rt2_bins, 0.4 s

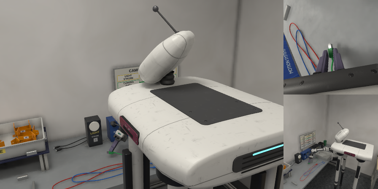R 714 72 50, -10 64 -76, 77 -44 -47, 14. Base. Camera -586 420 838, 87 -37 -32, -40 -92 -3

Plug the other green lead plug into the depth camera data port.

0 137 117 154 109 97 107 232 128 128 128
